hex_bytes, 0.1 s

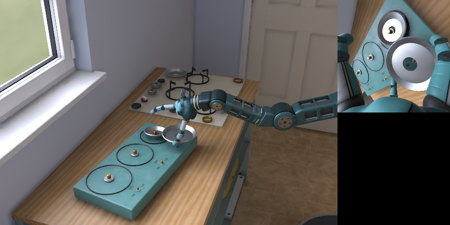R 2 866 1407, -54 83 15, 80 56 -23, 148, tips 0 -97 145, 79 45 148, -79 45 148. Base. Camera 1004, 0 49 87, 100 1 0

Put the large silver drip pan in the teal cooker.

8008008008008008000008008008008008008008008008007DA800853
